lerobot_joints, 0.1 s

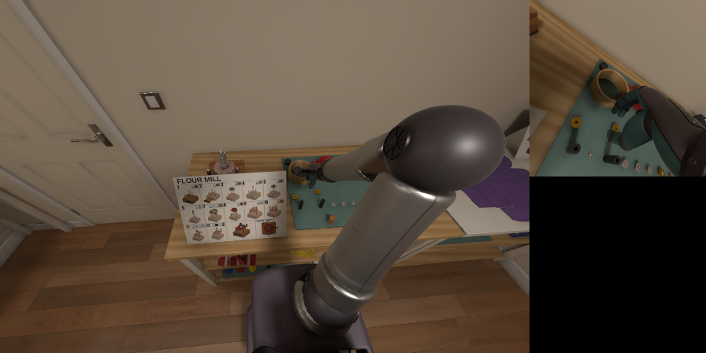R joints 33 20 19 123 -22 1 12, 495 -93 141, 1 0 -100, 99 -14 1, 30, tips 15 24 124, 24 69 126, 7 70 125, -10 40 66, -21 39 59. Torso joints 727. Base. Camera 19 147 759, 65 -5 -76, -8 -100 0
{"j1.pos": 32.9, "j2.pos": 20.0, "j3.pos": 18.7, "j4.pos": 122.9, "j5.pos": -22.1, "j6.pos": 0.9, "j7.pos": 12.5, "grip.pos": 31, "thumb_x.pos": 14.5, "thumb_y.pos": 24.5, "thumb_z.pos": 124.3, "index_x.pos": 23.5, "index_y.pos": 68.8, "index_z.pos": 125.6, "middle_x.pos": 6.8, "middle_y.pos": 69.6, "middle_z.pos": 125.2, "ring_x.pos": -9.6, "ring_y.pos": 39.9, "ring_z.pos": 66.3, "little_x.pos": -21.3, "little_y.pos": 39.2, "little_z.pos": 59.3, "t1.pos": 726.7, "forward.pos": 0.0, "left.pos": 0.0, "turn_left.pos": 0.0}

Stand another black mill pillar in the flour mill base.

{"j1.pos": 48.9, "j2.pos": 21.8, "j3.pos": 25.2, "j4.pos": 127.2, "j5.pos": -25.9, "j6.pos": -3.2, "j7.pos": 8.9, "grip.pos": 31, "thumb_x.pos": 14.6, "thumb_y.pos": 24.3, "thumb_z.pos": 124.3, "index_x.pos": 23.5, "index_y.pos": 68.9, "index_z.pos": 125.5, "middle_x.pos": 6.8, "middle_y.pos": 69.7, "middle_z.pos": 125.1, "ring_x.pos": -9.6, "ring_y.pos": 39.9, "ring_z.pos": 66.4, "little_x.pos": -21.2, "little_y.pos": 39.2, "little_z.pos": 58.8, "t1.pos": 726.7, "forward.pos": 0.0, "left.pos": 0.1, "turn_left.pos": 0.0}
